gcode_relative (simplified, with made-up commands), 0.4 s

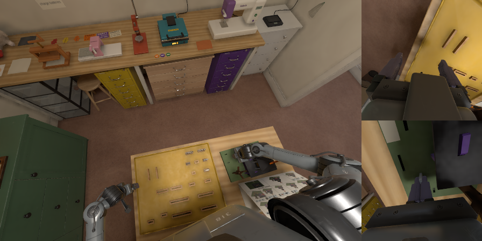R 159 -427 53, 0 0 -100, -99 12 0, 5. L 241 300 158, 0 0 -100, 7 -100 0, 93. Base. Head -23 69. Camera 211 -22 1051, 33 -14 -93, -39 -92 0

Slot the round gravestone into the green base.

T1 G91 G1 X0.2 Y0.2 Z-4.7 A0.0 B0.0 C0.0 S0.0
